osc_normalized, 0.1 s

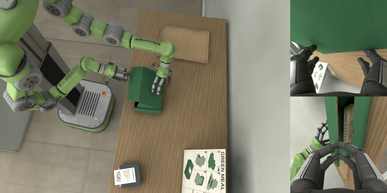R 454 33 964, 90 8 -43, -43 -4 -90, 0, tips 18 -5 146, 18 4 146, -18 5 146, -18 -5 145. L 659 33 911, 3 -57 -82, 39 76 -52, 119, tips 16 71 145, 18 -64 147, -18 -64 147, -18 64 147. Base. Camera 655 -463 2089, -6 33 -94, 97 22 1

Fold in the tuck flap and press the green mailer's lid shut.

[0.040, 0.004, -0.061, 0.003, -0.024, 0.000, 0.99, 0.000, 0.000, 0.000, 0.000, 0.000, 0.000, 0.000, 0.000, 0.000, 0.000, 0.000, 0.000, 0.004, 0.000, -0.003, 0.000, 0.000, 0.000, -0.61, 0.001, -0.010, 0.003, 0.000, 0.000, 0.000, 0.000, 0.000, 0.000, 0.000, 0.000, 0.000, 0.000, 0.000, 0.000]
